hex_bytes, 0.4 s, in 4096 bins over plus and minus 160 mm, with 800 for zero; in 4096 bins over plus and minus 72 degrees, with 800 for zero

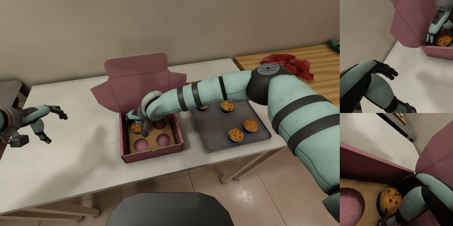R -130 534 321, 0 100 0, -87 1 49, 67, tips 12 0 105, 20 80 106, 5 80 105. L -343 397 233, 0 100 0, -13 0 -99, 70, tips 13 2 104, 18 -80 105, 4 -81 105. Base. Head 0 50. Camera 572, 0 81 59, 100 0 0

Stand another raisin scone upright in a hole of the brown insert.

7FE80076E8008008001D080B7F28008017F4802800800800800800800800800800211800800800800800800800800800800800800800800
